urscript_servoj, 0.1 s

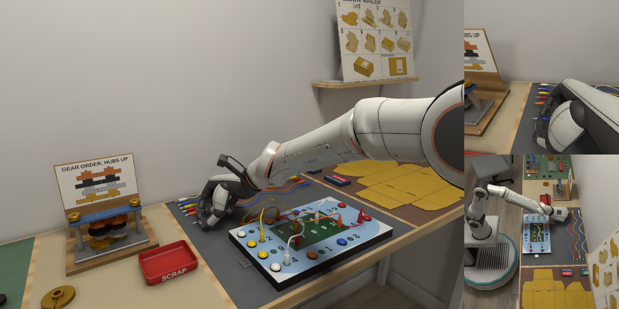R joints 6 15 103 46 34 -33, 732 79 -1, 12 55 -83, 98 -19 1, 0, tips 26 52 155, 26 78 157, 8 61 105, -14 57 94, -31 55 85. Torso joints 296. Base. Camera 90 313 419, 84 -44 -31, -48 -88 -3
servoj([0.1069, 0.2592, 1.7937, 0.8055, 0.5876, -0.5846])
rq_move(255)
set_thumb([0.026, 0.052, 0.155])
set_index([0.026, 0.078, 0.157])
set_middle([0.008, 0.061, 0.105])
set_ring([-0.014, 0.057, 0.094])
set_little([-0.031, 0.055, 0.085])
set_torso([0.296])
set_base([0.000, 0.000, 0.0000])

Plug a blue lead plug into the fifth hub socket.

servoj([0.1071, 0.2634, 1.7968, 0.8134, 0.5865, -0.5912])
rq_move(254)
set_thumb([0.026, 0.058, 0.152])
set_index([0.027, 0.071, 0.153])
set_middle([0.009, 0.061, 0.100])
set_ring([-0.014, 0.057, 0.090])
set_little([-0.030, 0.056, 0.081])
set_base([0.000, 0.000, 0.0002])
